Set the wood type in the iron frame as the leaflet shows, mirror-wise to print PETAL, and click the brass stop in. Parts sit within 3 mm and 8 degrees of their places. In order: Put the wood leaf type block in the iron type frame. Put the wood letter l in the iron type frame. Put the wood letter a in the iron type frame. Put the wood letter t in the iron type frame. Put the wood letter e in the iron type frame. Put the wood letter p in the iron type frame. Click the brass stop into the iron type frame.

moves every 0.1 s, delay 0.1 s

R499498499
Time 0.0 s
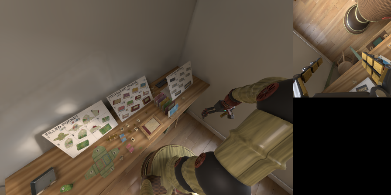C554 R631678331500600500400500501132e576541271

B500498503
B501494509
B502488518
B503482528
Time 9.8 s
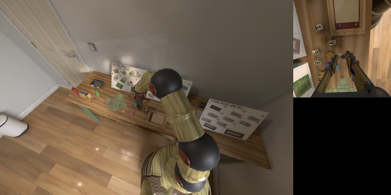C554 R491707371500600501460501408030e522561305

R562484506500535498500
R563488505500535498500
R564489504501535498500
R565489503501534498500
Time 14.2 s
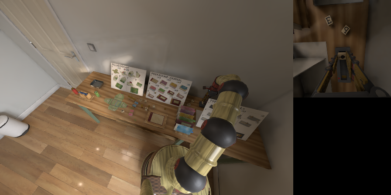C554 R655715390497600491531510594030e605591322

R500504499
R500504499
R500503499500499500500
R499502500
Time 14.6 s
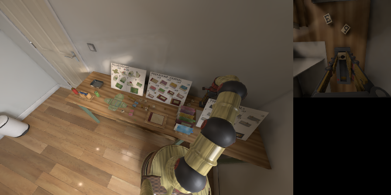C554 R655717390497600490531510595030e605593322

R499500501
R499500500
R499501500501500500500
R499502499504500499500
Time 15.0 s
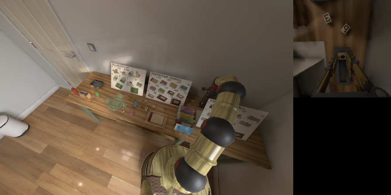C554 R655718390497599490530510595030e606594323

R498502498506500498500
R497501498507500498500
R497501498506500498500
R498501498504500499500
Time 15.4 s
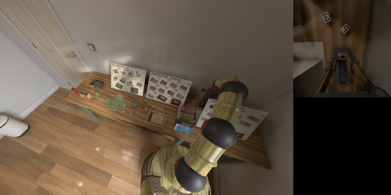C554 R655720390499600497530503595030e605591321

R498501499
R498501499
hold
hold
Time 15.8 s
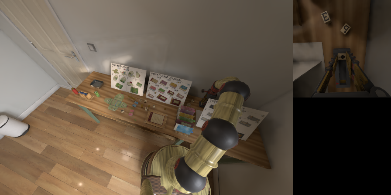C554 R655721390500600500531500595030e605590320

R499498499
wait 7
R499498499500500500515
hold
hold
hold
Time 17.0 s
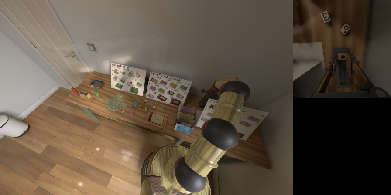C554 R655721390500600500531500595030e605590320

hold
hold
hold
hold
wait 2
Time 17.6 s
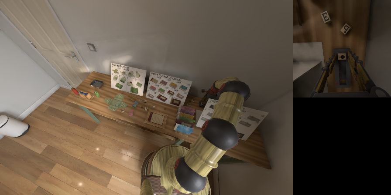C554 R655721390500600500531500595045e605590319

R498498499
R497497499
hold
hold
hold
